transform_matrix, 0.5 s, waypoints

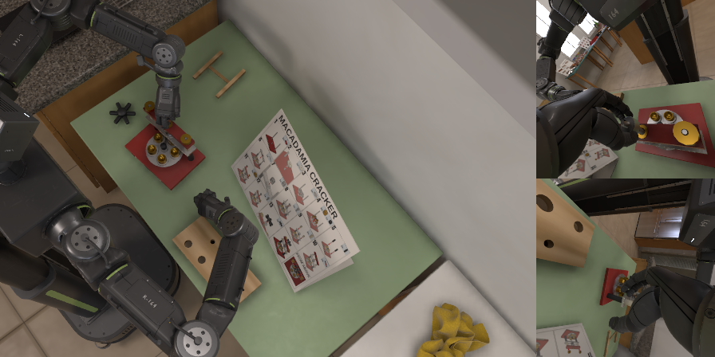R 380 -247 155, 58 41 -71, -66 74 -11, 44, tips 13 11 104, 20 67 106, 5 68 106, -8 34 55, -18 32 50. L 425 7 198, 0 0 -100, 75 66 0, 21, tips 13 -22 104, 20 -55 105, 6 -56 105, -9 -36 47, -18 -36 42. Base. Camera 155 -612 1550, 25 21 -94, 74 -67 4
right matrix: -0.479 -0.660 0.579 0.380 -0.531 0.743 0.407 -0.247 -0.699 -0.112 -0.706 0.155; gripper: 0.044; thumb: 0.013 0.011 0.104; index: 0.020 0.067 0.106; middle: 0.005 0.068 0.106; ring: -0.008 0.034 0.055; little: -0.018 0.032 0.050
left matrix: -0.656 0.754 -0.004 0.425 0.754 0.656 0.001 0.007 0.003 -0.002 -1.000 0.198; gripper: 0.021; thumb: 0.013 -0.022 0.104; index: 0.020 -0.055 0.105; middle: 0.006 -0.056 0.105; ring: -0.009 -0.036 0.047; little: -0.018 -0.036 0.042
base: 0.000 0.000 0.000

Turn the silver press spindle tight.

right matrix: -0.479 -0.660 0.579 0.380 -0.531 0.743 0.408 -0.247 -0.699 -0.113 -0.706 0.155; thumb: 0.012 0.011 0.104; ring: -0.009 0.034 0.054
left matrix: -0.995 -0.102 0.001 0.425 -0.102 0.995 0.004 0.008 -0.001 0.003 -1.000 0.198; gripper: 0.029; thumb: 0.013 -0.018 0.104; index: 0.020 -0.059 0.105; middle: 0.006 -0.060 0.105; little: -0.018 -0.035 0.043
